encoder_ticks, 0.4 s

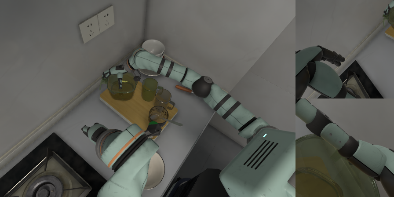R joints 100 40 -57 40 112 -61 2, 798 -140 79, 8 21 -97, 85 50 18, 74, tips 103 4 28, 18 90 104, 3 90 105. L joints 147 71 -82 99 133 -110 96, 538 149 334, 0 0 -100, -100 0 0, 81, tips 13 10 103, 18 -89 104, 3 -90 105. Torso joints 103. Camera 395 221 796, 26 -47 -85, -79 -60 9
3190,2506,1398,2501,3325,1350,2076,74,103,4,28,18,90,104,3,90,105,3718,2853,1113,3171,3561,794,3137,81,13,10,103,18,-89,104,3,-90,105,103

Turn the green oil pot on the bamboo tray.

3188,2475,1452,2464,3389,1274,1935,73,103,4,28,18,89,104,3,90,105,3718,2853,1113,3171,3561,794,3136,81,13,10,103,18,-89,104,3,-90,105,103
